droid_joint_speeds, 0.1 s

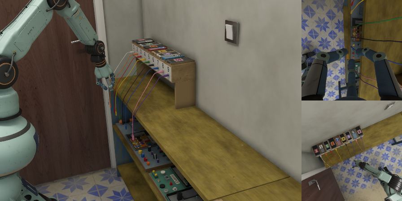R joints -31 39 99 -5 15 67, 494 321 858, 27 21 -94, 83 -55 12, 24, tips 0 -20 146, 17 10 147, -17 10 146. Torso joints 277. Base. Camera 1 -1342 1460, 37 85 -37, 91 -42 -5

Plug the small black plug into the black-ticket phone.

[0.02, 0.00, 0.39, 0.15, -0.89, 0.10, 0.83, 0.000, 0.000, 0.000, 0.000, 0.000, 0.000, 0.000, 0.000, 0.000, 0.000, 0.000, 0.000, 0.00]
